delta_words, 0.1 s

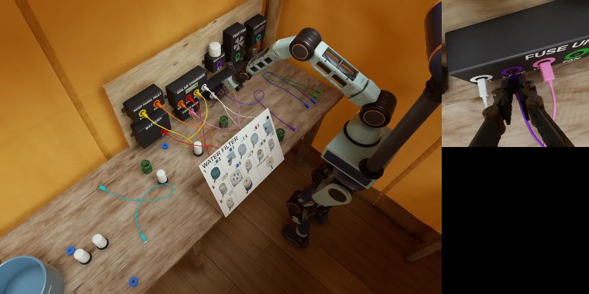R 22 1157 1175, -38 84 38, 69 -1 72, 12. Base. Camera 1229, 1 82 57, 100 -1 0

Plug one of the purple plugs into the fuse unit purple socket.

R left 11 away 11 tipaway 1 tipleft 1 close 5 B500500500
